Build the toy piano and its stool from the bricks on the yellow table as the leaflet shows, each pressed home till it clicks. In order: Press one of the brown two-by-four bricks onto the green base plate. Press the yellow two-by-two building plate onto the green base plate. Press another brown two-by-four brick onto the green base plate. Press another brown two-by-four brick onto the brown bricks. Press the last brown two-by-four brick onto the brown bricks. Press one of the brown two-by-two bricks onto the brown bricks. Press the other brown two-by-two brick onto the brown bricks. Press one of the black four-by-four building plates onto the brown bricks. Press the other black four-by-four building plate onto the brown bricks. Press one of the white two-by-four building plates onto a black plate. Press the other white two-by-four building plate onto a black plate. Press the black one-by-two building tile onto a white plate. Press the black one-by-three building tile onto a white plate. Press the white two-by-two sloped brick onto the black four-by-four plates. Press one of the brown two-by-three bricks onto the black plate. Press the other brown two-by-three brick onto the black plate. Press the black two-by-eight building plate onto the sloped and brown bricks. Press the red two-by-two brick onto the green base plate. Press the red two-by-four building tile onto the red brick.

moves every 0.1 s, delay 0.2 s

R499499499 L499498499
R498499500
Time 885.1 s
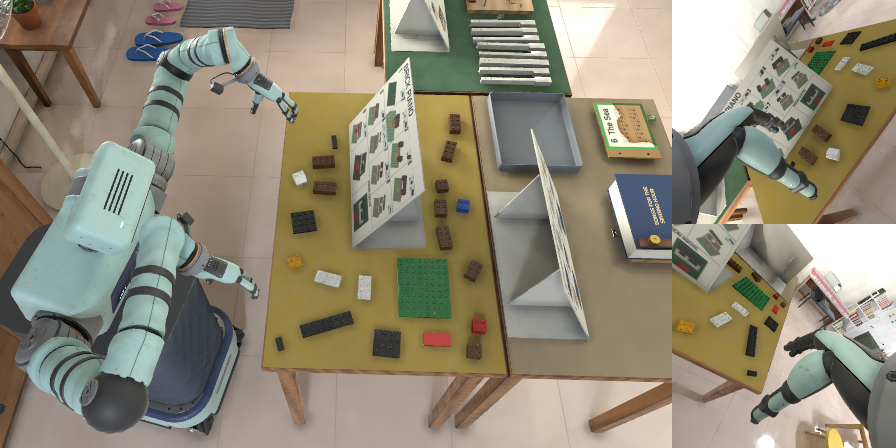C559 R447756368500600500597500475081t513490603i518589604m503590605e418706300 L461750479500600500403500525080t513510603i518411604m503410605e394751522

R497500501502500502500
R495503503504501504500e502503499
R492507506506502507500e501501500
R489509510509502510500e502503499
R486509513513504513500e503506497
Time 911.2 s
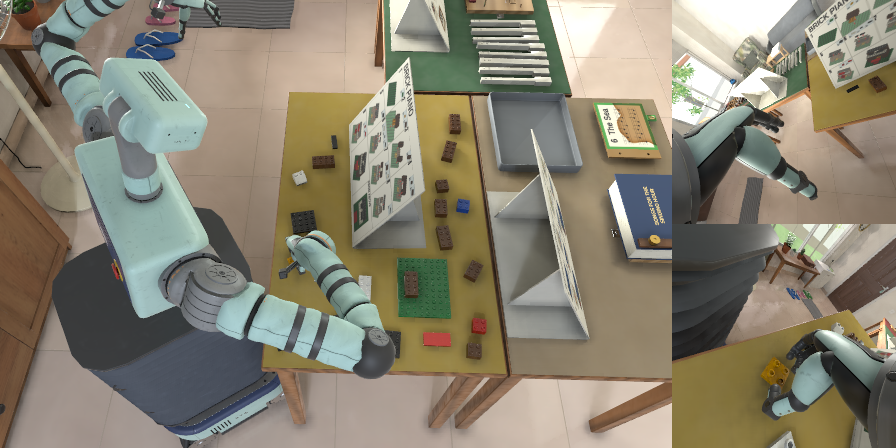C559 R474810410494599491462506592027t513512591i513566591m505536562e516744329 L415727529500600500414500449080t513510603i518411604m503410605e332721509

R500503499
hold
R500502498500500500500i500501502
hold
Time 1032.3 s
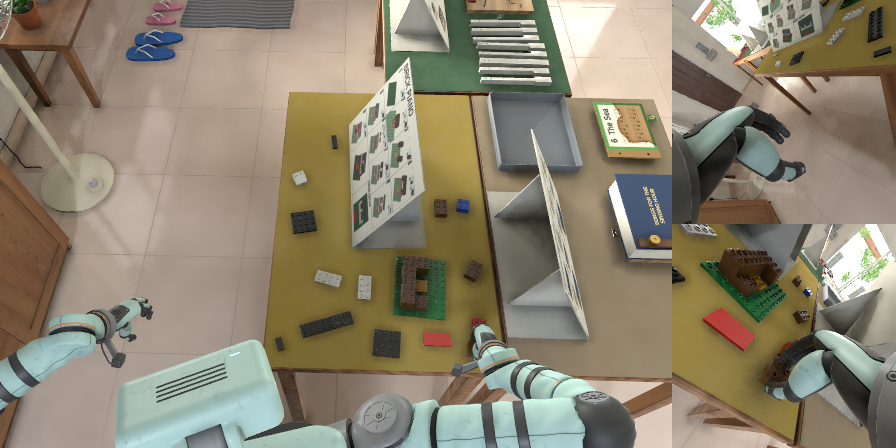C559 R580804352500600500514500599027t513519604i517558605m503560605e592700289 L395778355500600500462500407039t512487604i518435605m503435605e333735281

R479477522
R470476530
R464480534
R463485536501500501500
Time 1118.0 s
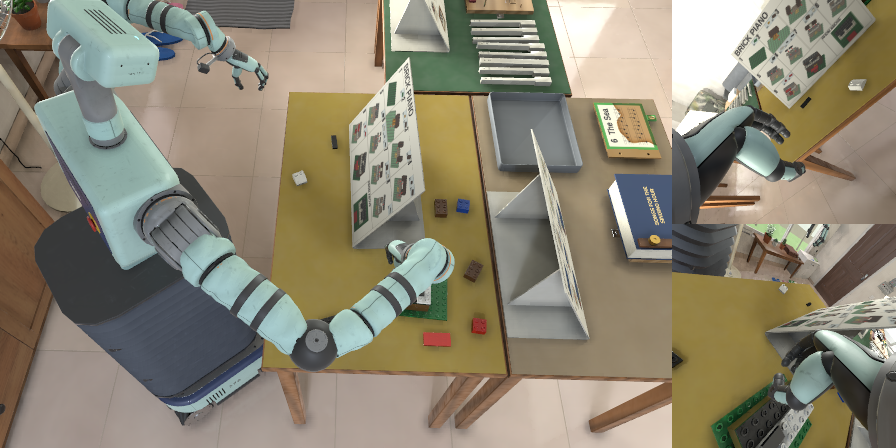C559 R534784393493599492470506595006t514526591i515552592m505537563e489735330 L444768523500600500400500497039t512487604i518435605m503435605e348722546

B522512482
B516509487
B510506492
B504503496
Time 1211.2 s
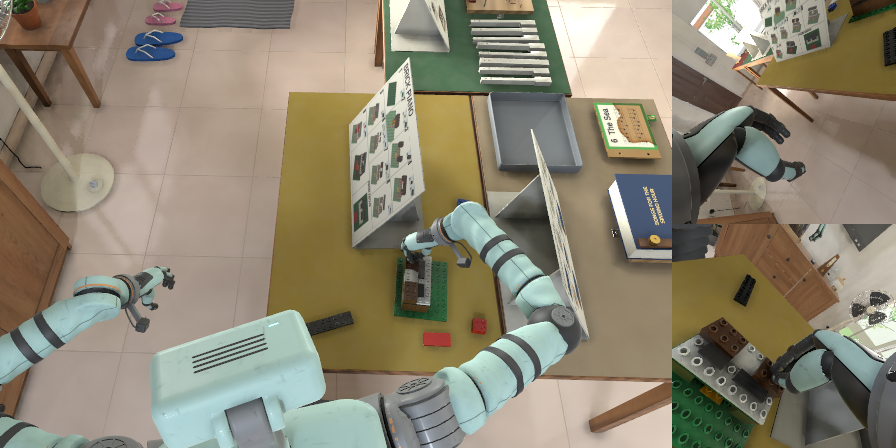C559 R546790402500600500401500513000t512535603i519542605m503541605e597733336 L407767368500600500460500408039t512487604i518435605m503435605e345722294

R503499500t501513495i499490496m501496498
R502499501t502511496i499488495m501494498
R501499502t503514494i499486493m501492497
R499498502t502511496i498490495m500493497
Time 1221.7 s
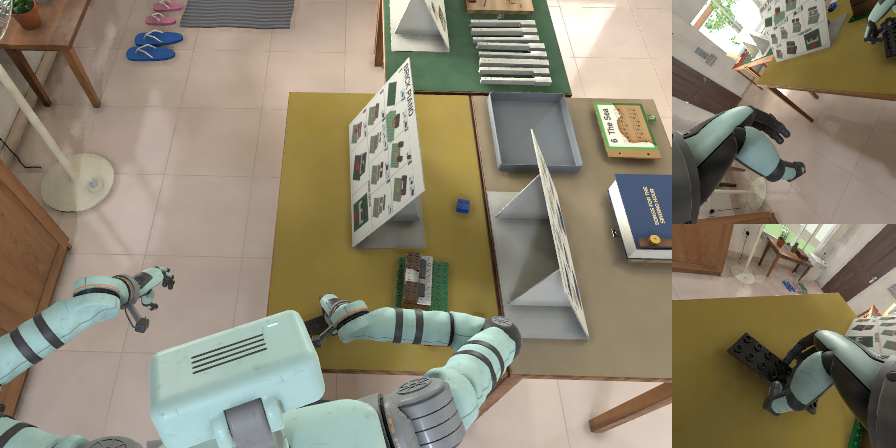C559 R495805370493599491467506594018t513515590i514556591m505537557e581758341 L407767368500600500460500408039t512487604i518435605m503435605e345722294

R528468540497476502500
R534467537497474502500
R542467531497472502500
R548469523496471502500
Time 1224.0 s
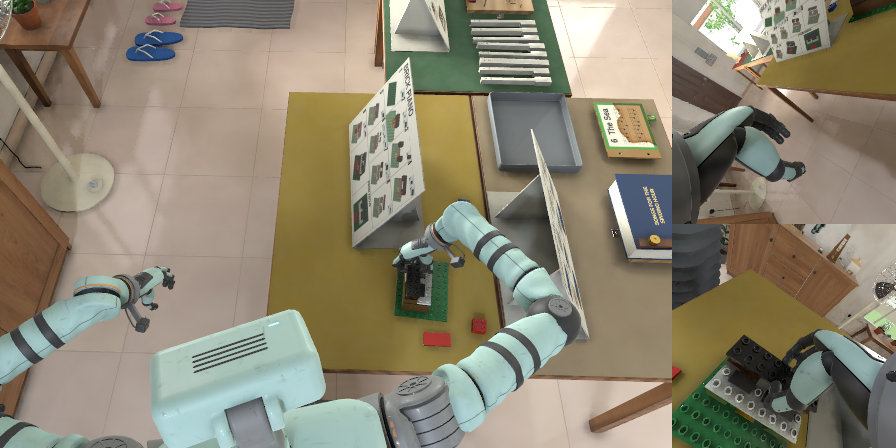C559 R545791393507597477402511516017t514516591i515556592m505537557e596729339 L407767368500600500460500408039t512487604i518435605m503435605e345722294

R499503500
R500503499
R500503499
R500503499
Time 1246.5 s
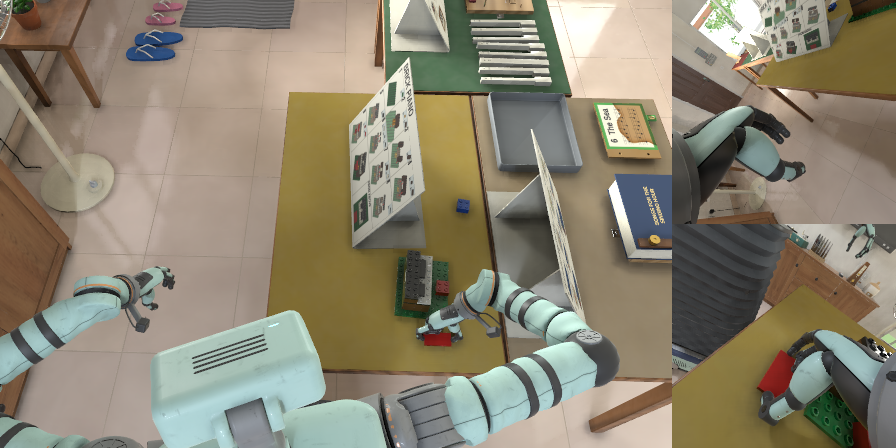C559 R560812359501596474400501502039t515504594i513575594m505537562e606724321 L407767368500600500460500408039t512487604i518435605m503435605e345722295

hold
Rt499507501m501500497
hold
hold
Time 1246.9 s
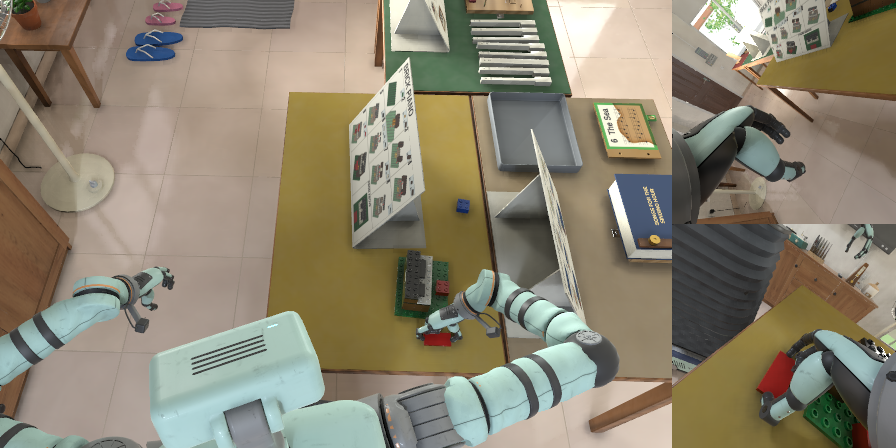C559 R560811359500597474400500502039t514503596i512574596m505537560e606724321 L407767368500600500460500408039t512487604i518435605m503435605e345722295

R500502498
R500501498
R500500499
R500499499
R500498498
R500497498
R500495499
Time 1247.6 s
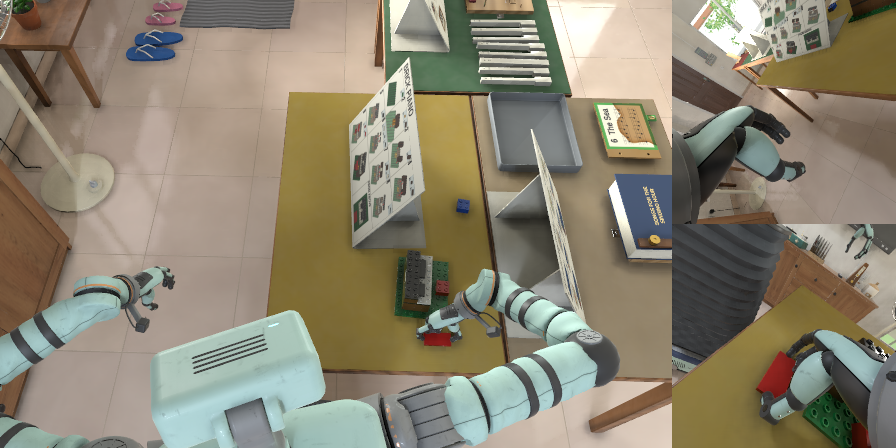C559 R560811359500596474400501502039t514504596i512574597m506537558e606724321 L407767368500600500460500408039t512487604i518435605m503435605e345722295

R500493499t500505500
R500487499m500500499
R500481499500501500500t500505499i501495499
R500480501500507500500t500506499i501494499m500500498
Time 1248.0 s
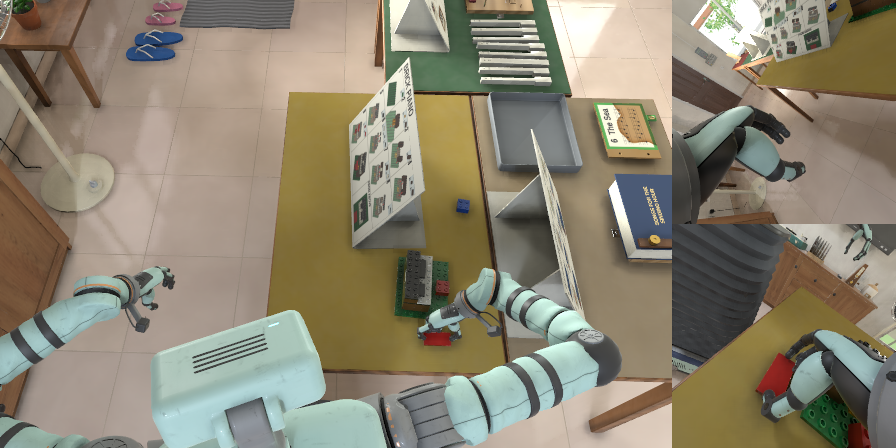C559 R560809359500596474400500502035t513507596i512572597m506537558e606723321 L407767368500600500460500408039t512487604i518435605m503435605e345722295

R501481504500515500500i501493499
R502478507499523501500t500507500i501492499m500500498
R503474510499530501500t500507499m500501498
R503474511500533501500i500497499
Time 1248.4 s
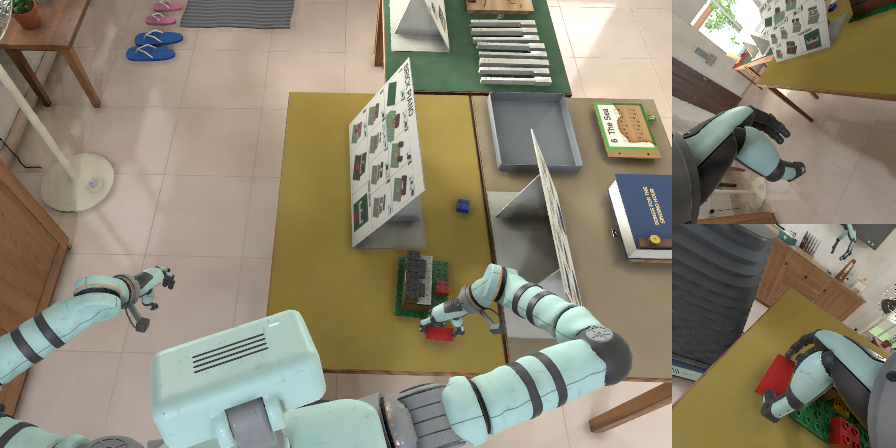C559 R560801360497597474401501514032t513508596i513570597m506537556e607714319 L407767368500600500460500408039t512487604i518435605m503435605e345722294

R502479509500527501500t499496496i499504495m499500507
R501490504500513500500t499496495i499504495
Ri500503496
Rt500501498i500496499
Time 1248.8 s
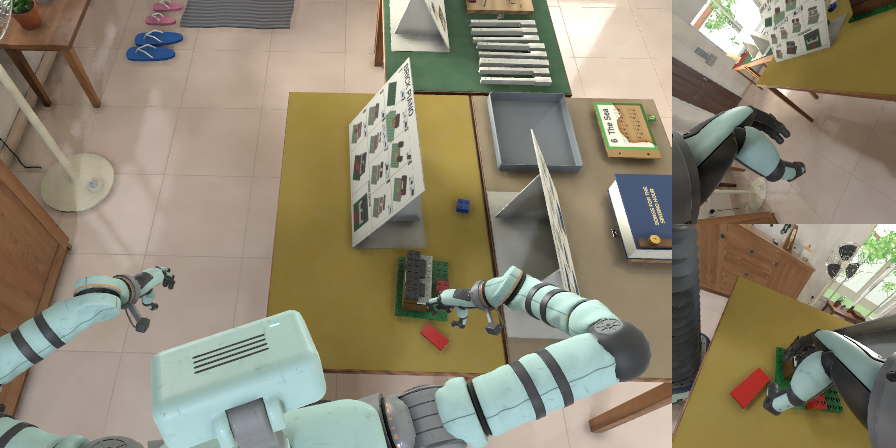C559 R561791365485596477417500555024t513514595i514564595m506537556e604697316 L407767368500600500460500408039t512487604i518435605m503435605e345722294

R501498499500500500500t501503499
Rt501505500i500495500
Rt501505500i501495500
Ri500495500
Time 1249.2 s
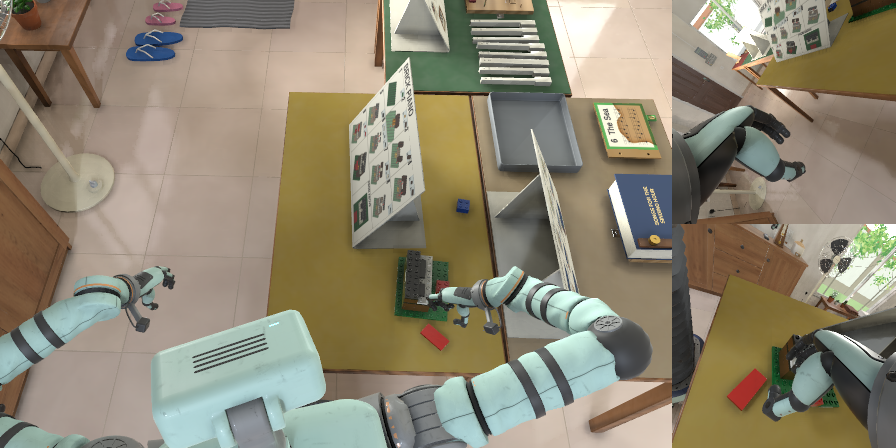C559 R561791366485596477418500557027t513511591i513565591m505537562e604696316 L407767368500600500460500408039t512487604i518435605m503435605e345722295

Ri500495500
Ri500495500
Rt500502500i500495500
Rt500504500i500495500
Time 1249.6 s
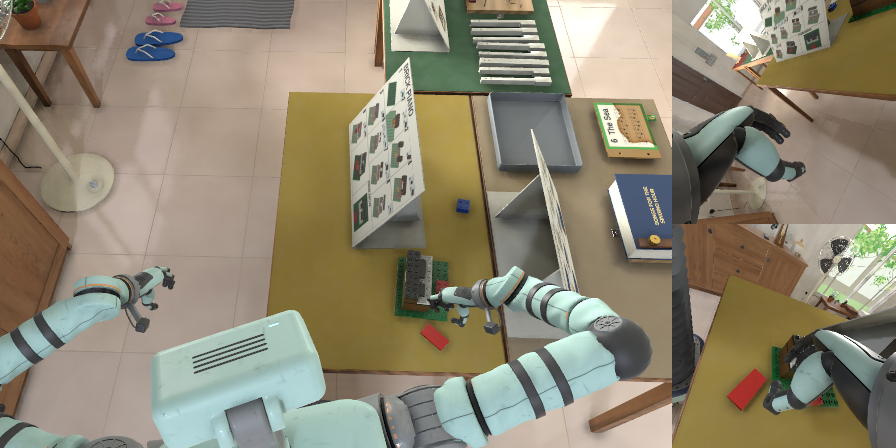C559 R561791365485596477418501557018t514517591i514559591m505537562e604696316 L407767368500600500460500408039t512487604i518435605m503435605e345722294

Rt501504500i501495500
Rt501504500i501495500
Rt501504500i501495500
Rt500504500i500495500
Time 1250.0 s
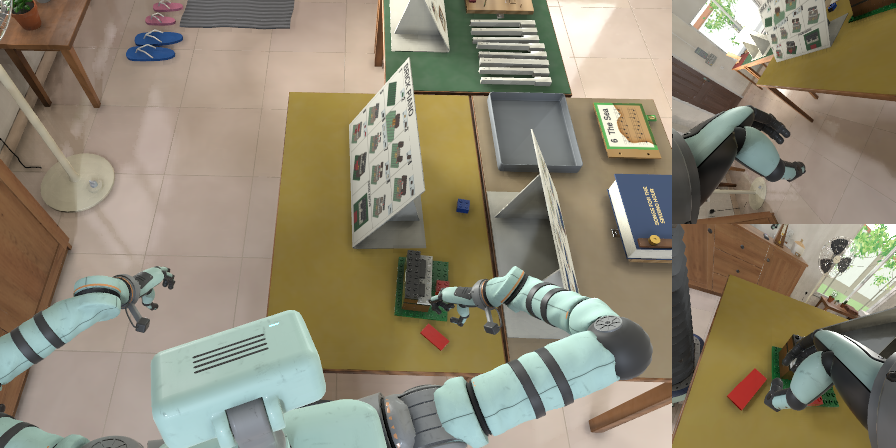C559 R561791365485596477418500557012t514520591i515553592m505537562e604696316 L407767368500600500460500408039t512487604i518435605m503435605e345722295

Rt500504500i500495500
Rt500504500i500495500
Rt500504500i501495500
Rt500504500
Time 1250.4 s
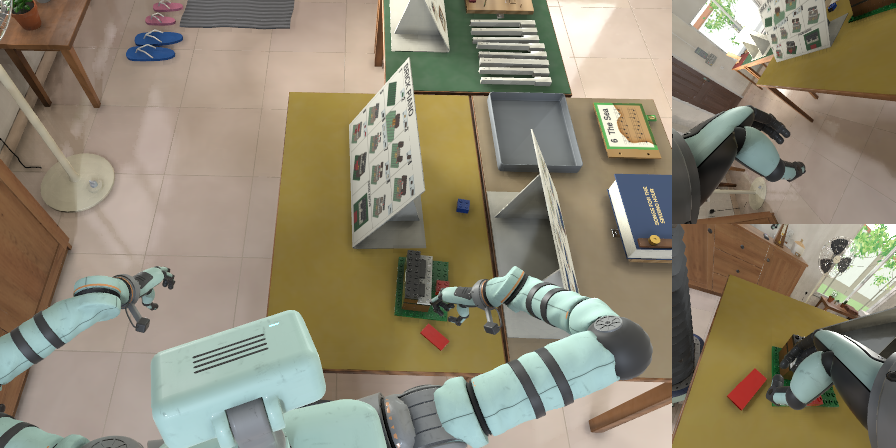C559 R561791365485596477418500557005t515525591i515548592m505537562e604696316 L407767368500600500460500408039t512487604i518435605m503435605e345722295

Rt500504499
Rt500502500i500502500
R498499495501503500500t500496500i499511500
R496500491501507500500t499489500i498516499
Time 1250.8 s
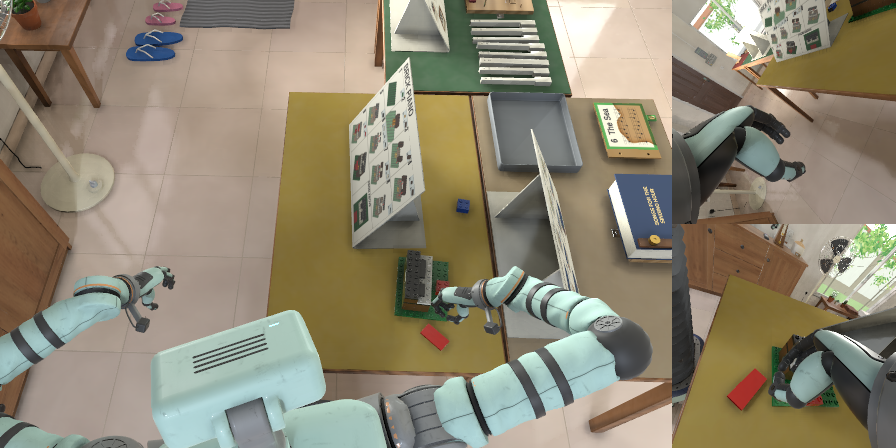C559 R561791365485596477418500557000t515529591i516543592m505537562e604696316 L407767368500600500460500408039t512487604i518435605m503435605e345722295

R495502488501509500500t499484500i498519500
R494506488501509500500t498484501i497519501
R496508491500506499500t499484507i498518508
R499509495500503500500t499484511i499516511
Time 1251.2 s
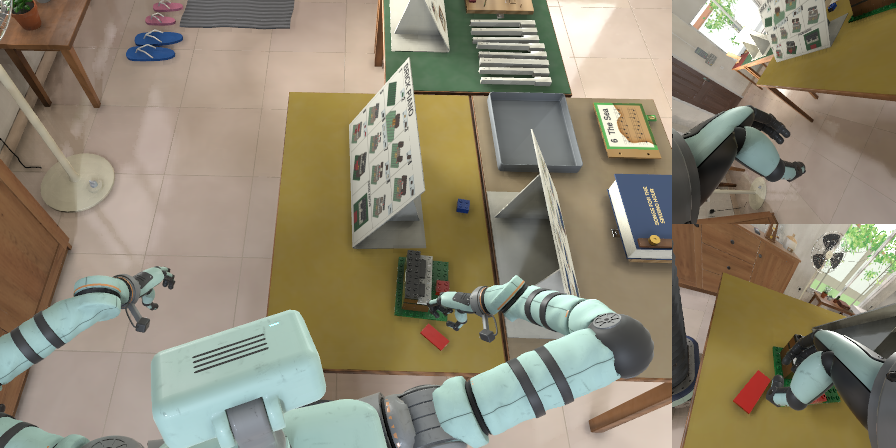C559 R560792363483596480424500565014t514521591i515558592m505537562e603693316 L407767368500600500460500408039t512487604i518435605m503435605e345722295

R501510498t500489509
R501511499
R500509499t500498501
R499505499t500498501
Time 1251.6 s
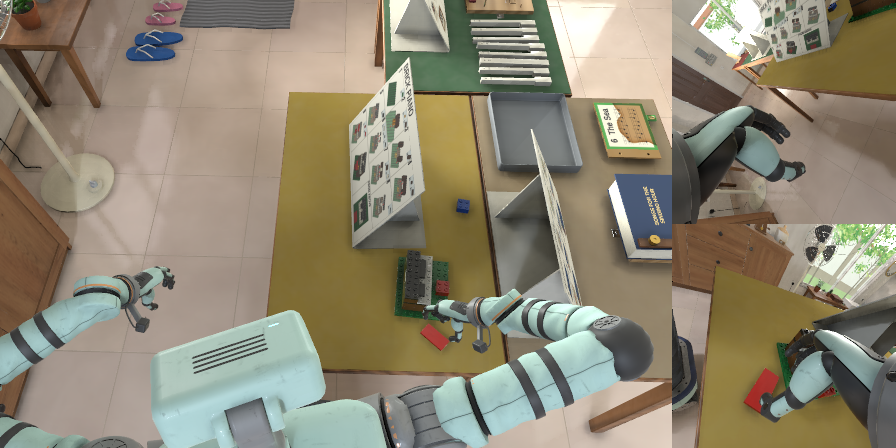C559 R559796361482597481428500569041t513504599i513578601m505537562e604696316 L407767368500600500460500408039t512487604i518435605m503435605e345722295

R500501499
Rt500499500
hold
hold
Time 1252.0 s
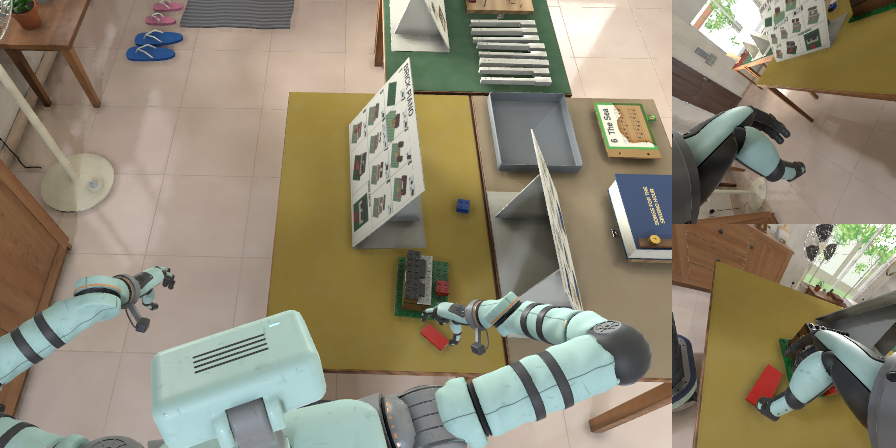C559 R559800361482597481428500569047t513499602i513580603m505537562e605700316 L407767368500600500460500408039t512487604i518435605m503435605e345722295

R500504498
R499510497500499499500
R499517498
R500523499
R501519499
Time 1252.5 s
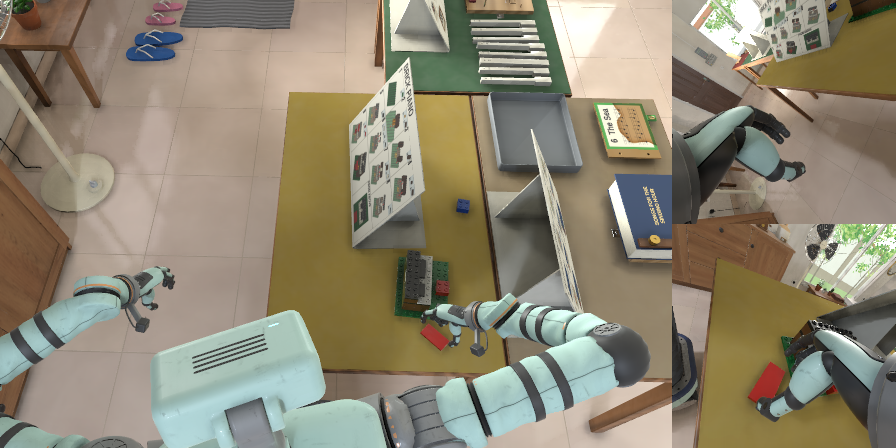C559 R559803360482597481427500569047t513499602i513580603m505537562e606703316 L407767368500600500460500408039t512487604i518435605m503435605e345722295

R500511499
R500506498t499500501
R500508498t498502499i499497497
Rt499506494i500495494
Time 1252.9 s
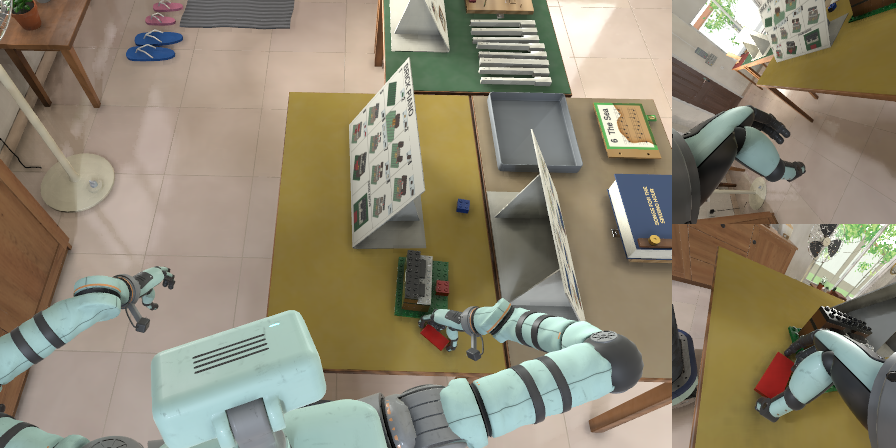C559 R559810361483597481427500568047t514499602i513580603m505537562e607711316 L407767368500600500460500408039t512487604i518435605m503435605e345722295

Ri500494494
Rt499506494i500494494
Rt499507494i500493494
Rt498503500i500496501
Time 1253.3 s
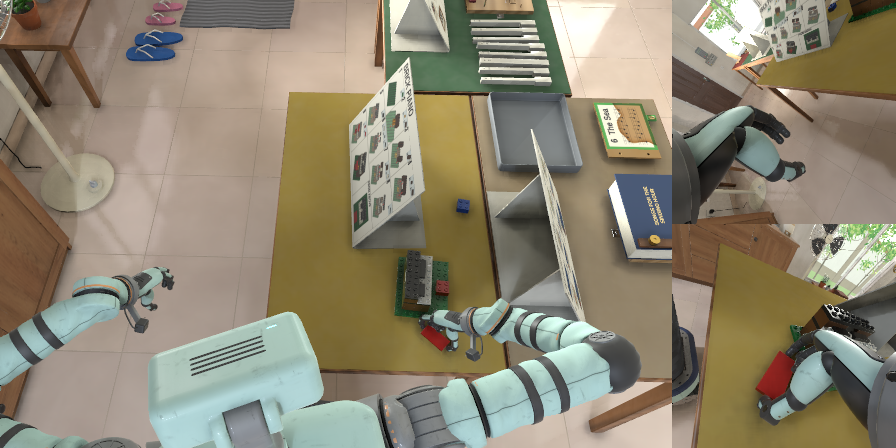C559 R559811360484597480427502568043t514501598i513577598m505537562e607712316 L407768368500600500460500408039t512487604i518435605m503435605e345722295

Rt498506502i500494503m500500499
Rm500500497
hold
Rm500500497
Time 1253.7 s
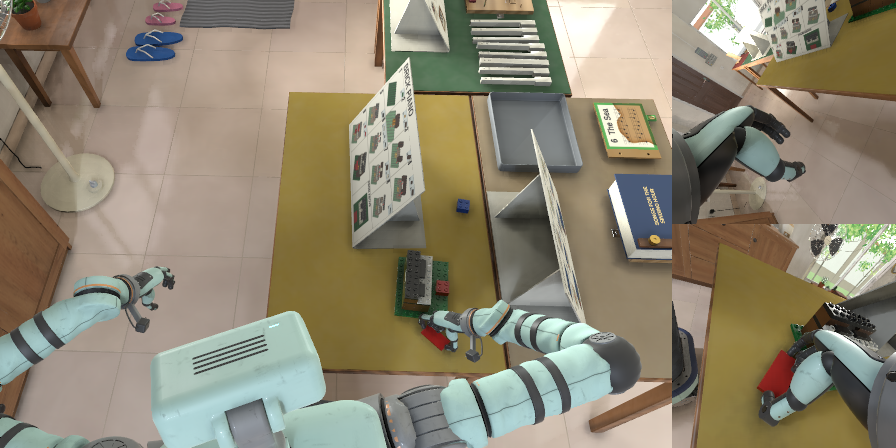C559 R559811361483597481427501568040t515504595i513575595m505537562e607713316 L407767368500600500460500408039t512487604i518435605m503435605e345722295

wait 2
R500502498
R500501498
R500500498
R500499499
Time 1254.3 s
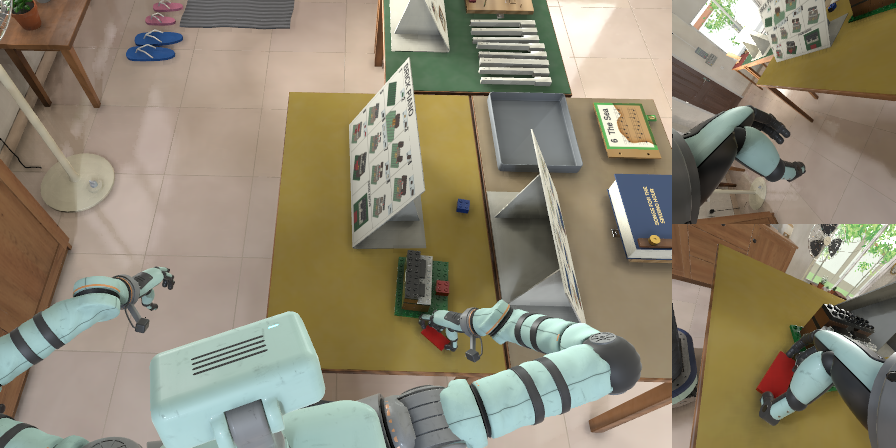C559 R559811361483597481427500568039t514504596i512574597m505537558e607712316 L407767368500600500460500408039t512487604i518435605m503435605e345722295

R500498499
R500497499i501494499m500500499
R500496498
R500495498t499506500
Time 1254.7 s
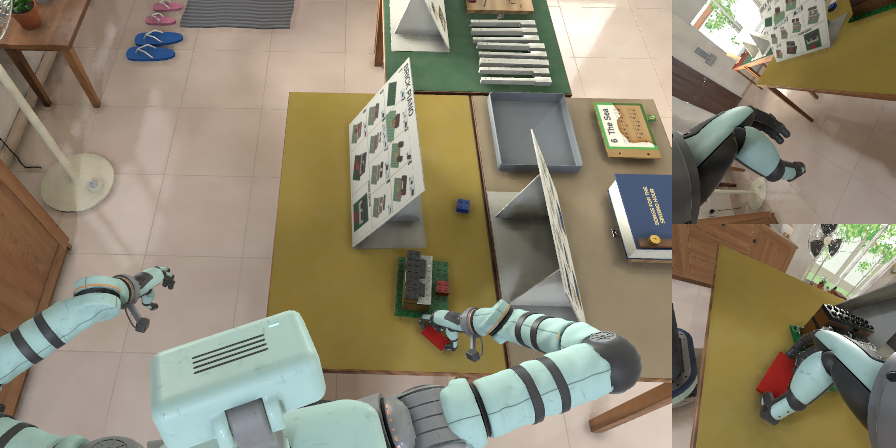C559 R559811361483597481427501568039t514504596i512574597m505537558e607712316 L407767368500600500460500408039t512487604i518435605m503435605e345722295

R500494499
R500493499t500505500i500495500
Rt500506499m500500499
R500497499t501507499i501494499m501500498
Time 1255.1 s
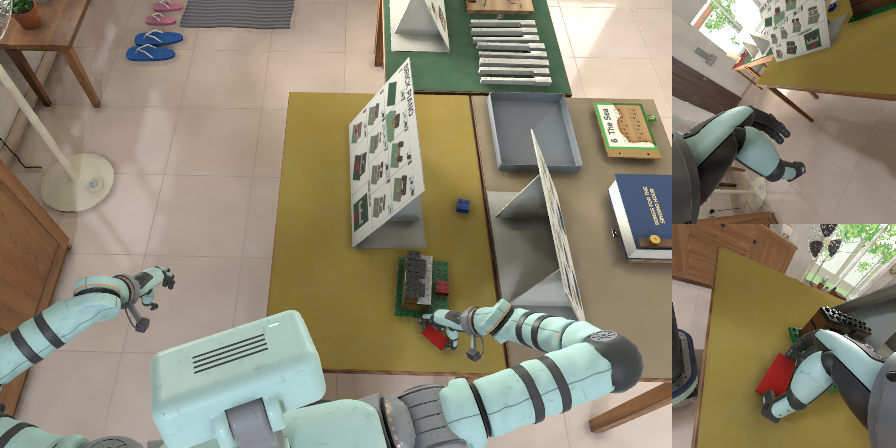C559 R559809361483597481427500568036t513506597i513572597m505537557e607710316 L407767368500600500460500408039t512487604i518435605m503435605e345722295

Rt501508499i501492499
Ri501491499m500500498
Rt500509499m500500498
hold
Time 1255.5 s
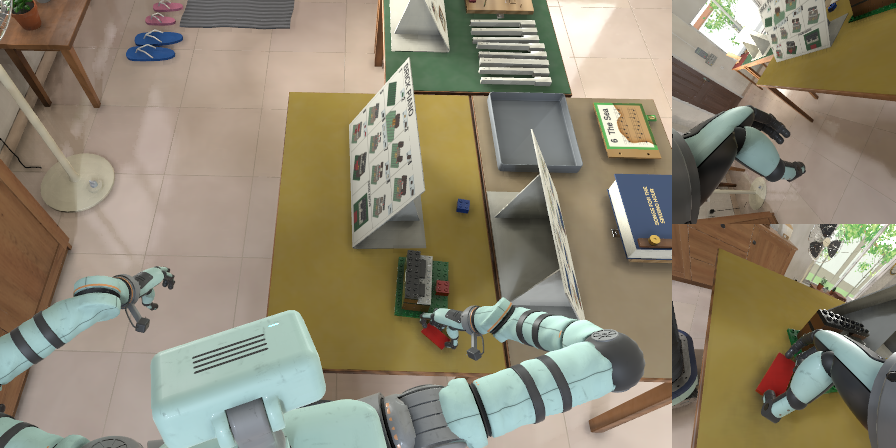C559 R559808361483597481427500568036t513506596i513572597m506537555e607709316 L407767368500600500460500408039t512487604i518435605m503435605e345722295

Re498498505
Re497495508
R500498499
Re498496505
hold
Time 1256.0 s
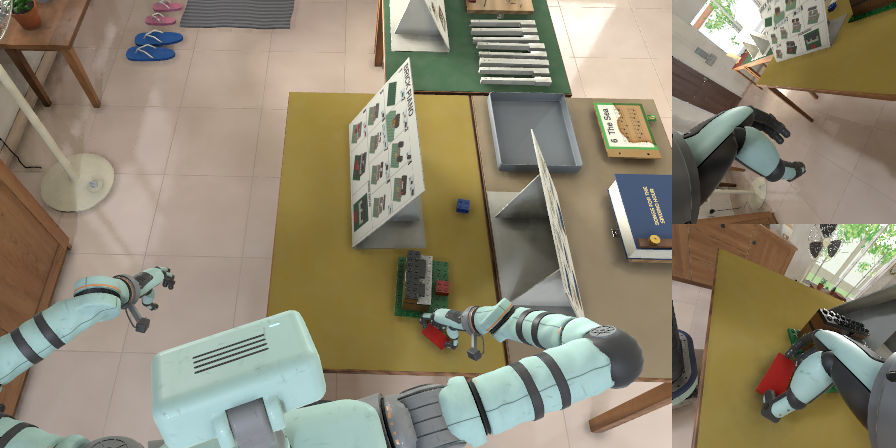C559 R559808361483597481427500568036t513507596i513572597m506537554e606708317 L407767368500600500460500408039t512487604i518435605m503435605e345722295

R500497499e498496504
R500495498e498494503
R500490499t501509499m500501499
R500486499
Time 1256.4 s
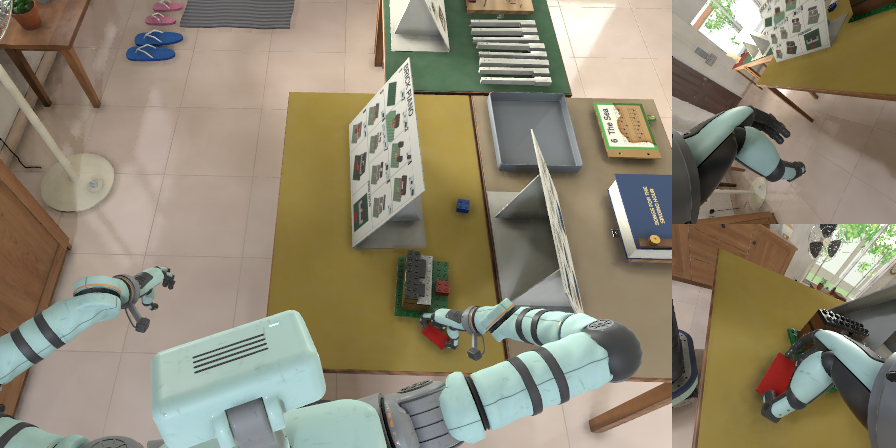C559 R559808360483597481427500568036t513507596i513572597m506537554e606706319 L407767368500600500460500408039t512487604i518435605m503435605e345722295

R500483499500502500500
R504480498500508501500
R510479501499515501500
R517478512499523501500
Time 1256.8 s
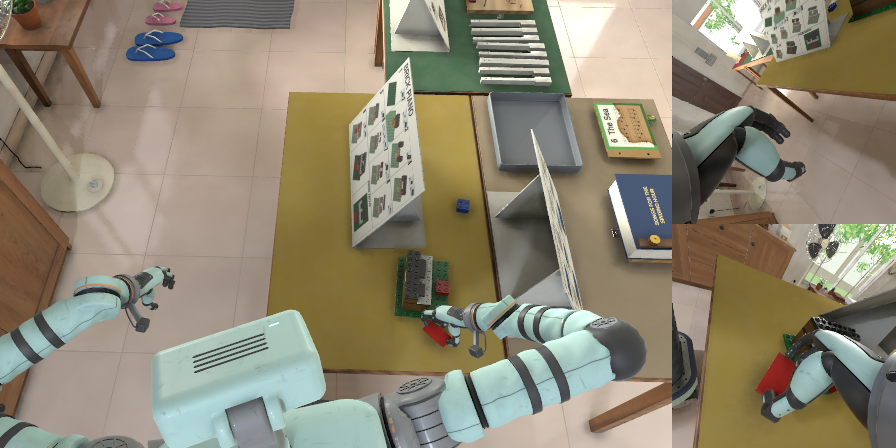C559 R559803360483597481428500569036t513507596i513572597m506538553e605701317 L407767368500600500460500408039t512487604i518435605m503435605e345722295

R521479524500529501500
R520486536500532501500
R515495543499532501500
R505500542499528501500
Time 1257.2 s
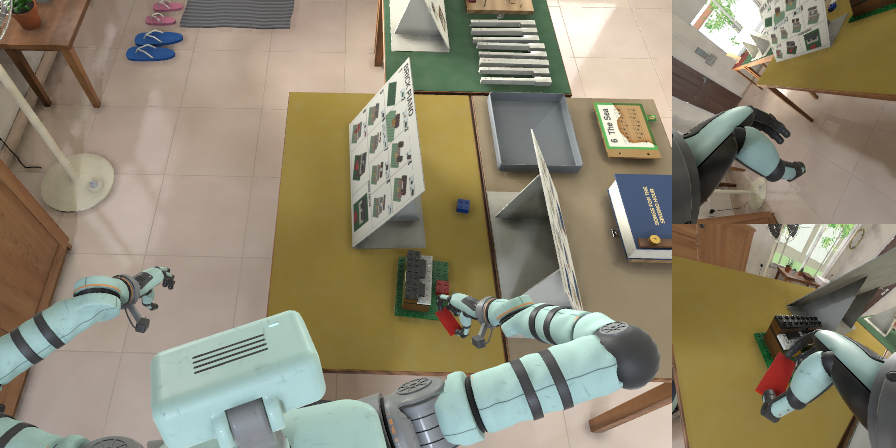C559 R565793366476596488455500589036t514507596i513572597m506538553e604693312 L407767368500600500460500408039t512487604i518435605m503435605e345722295

R497501539501525501500
R492500531501520500500
R490501522501514500500e498512517
R493504511501507500500
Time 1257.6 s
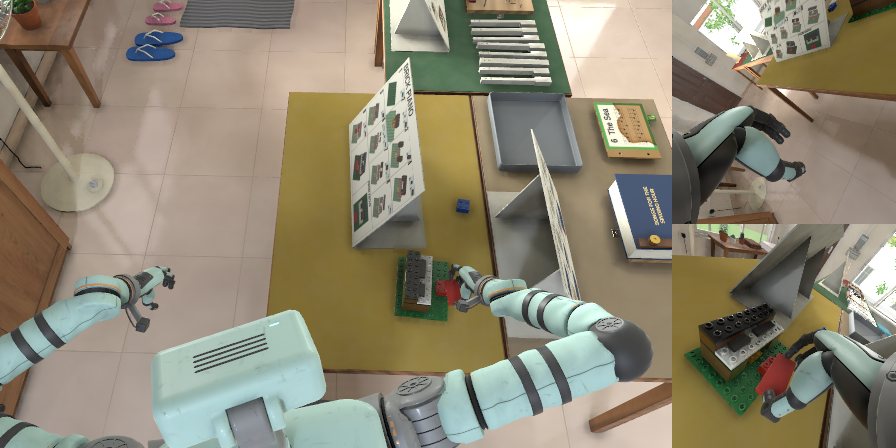C559 R569793382471596496493502600036t514507596i513572597m506538553e604698317 L407767368500600500460500408039t512487604i518435605m503435605e345722295

R496505504
R499509499
R500511499
R500509499
